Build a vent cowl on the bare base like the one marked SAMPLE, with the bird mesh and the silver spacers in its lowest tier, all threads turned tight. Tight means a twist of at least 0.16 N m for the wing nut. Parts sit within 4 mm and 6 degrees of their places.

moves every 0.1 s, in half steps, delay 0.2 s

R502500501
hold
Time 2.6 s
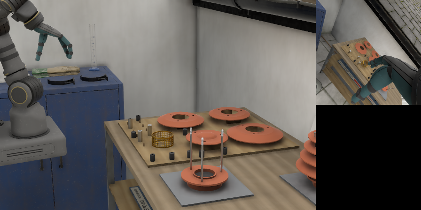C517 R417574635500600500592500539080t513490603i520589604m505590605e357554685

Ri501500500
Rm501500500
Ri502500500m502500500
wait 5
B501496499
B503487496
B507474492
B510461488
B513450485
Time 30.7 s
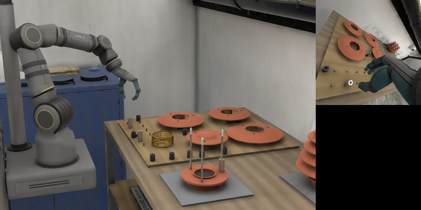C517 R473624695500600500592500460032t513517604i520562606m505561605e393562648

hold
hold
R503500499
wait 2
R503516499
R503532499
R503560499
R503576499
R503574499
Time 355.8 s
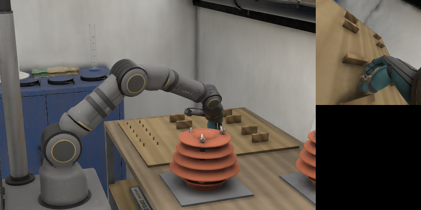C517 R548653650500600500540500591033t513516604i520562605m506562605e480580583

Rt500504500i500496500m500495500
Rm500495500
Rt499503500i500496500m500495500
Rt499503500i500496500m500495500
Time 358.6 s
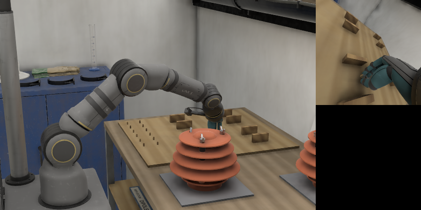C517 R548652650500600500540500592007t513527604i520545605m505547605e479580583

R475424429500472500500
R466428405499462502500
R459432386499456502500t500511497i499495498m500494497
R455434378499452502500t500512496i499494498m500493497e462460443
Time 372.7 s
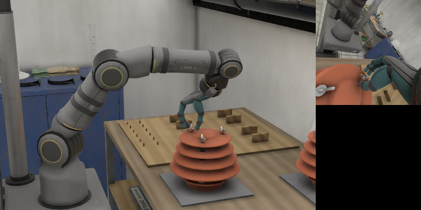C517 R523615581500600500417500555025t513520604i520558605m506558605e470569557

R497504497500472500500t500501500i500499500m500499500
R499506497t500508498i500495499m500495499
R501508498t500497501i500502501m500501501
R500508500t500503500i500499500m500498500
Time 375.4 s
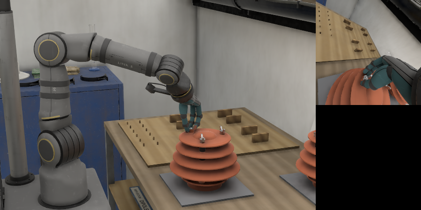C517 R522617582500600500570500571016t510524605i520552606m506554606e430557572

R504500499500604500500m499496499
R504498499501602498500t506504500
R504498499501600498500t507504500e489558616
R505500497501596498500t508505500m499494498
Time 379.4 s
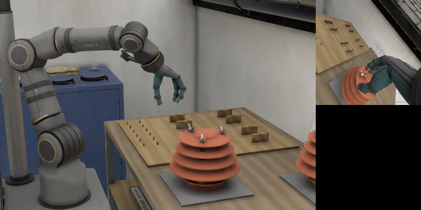C517 R507595579500600501587499549039t513513604i520565606m505565605e411563582

hold
R503500499
hold
hold
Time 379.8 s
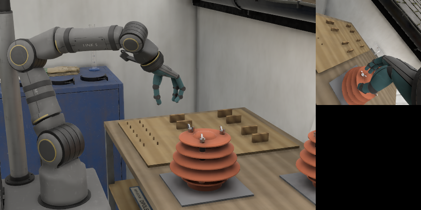C517 R506595579500600501586499550039t513513604i520565606m505565605e411563582

hold
hold
hold
hold
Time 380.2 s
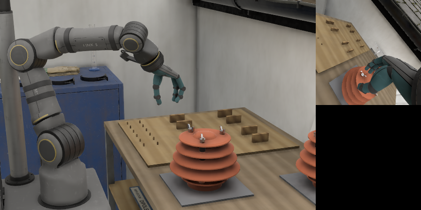C517 R506595579500600501586499550039t513513604i520565606m505565605e411563582

hold
hold
hold
hold
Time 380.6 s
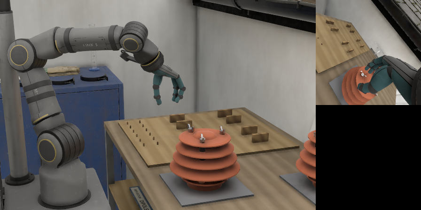C517 R506595579500600501586499550039t513513604i520565606m505565605e411563582

done
